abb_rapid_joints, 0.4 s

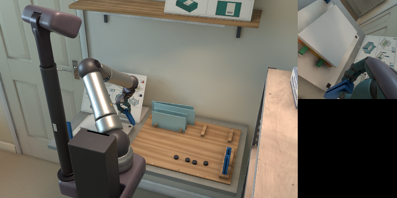R joints -45 55 -45 88 -102 -51 54, 590 193 155, 24 -26 -94, 9 97 -24, 17, tips 16 32 123, 23 64 125, 7 64 124, -10 42 56, -22 42 51. Torso joints 787. Base. Camera -816 -474 1202, 80 30 -53, 35 -94 -1
MoveAbsJ [-44.9,55.5,-44.9,88.4,-102.0,-51.4,54.3], vmax, fine, tool0;
g_MoveTo 16.7;
Set_thumb [15.7,32.1,123.2];
Set_index [23.1,63.8,124.9];
Set_middle [6.6,63.9,124.4];
Set_ring [-9.8,42.2,56.3];
Set_little [-21.9,41.6,51.4];
Set_torso [786.8];
Set_base [0.0,0.0,0.0];

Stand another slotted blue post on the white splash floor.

MoveAbsJ [-46.7,57.2,-43.9,85.8,-101.7,-50.1,55.6], vmax, fine, tool0;
g_MoveTo 1.7;
Set_thumb [17.8,55.6,113.9];
Set_index [21.5,50.8,120.8];
Set_middle [5.6,52.4,119.5];
Set_ring [-9.8,42.4,56.0];
Set_little [-21.3,40.7,52.2];
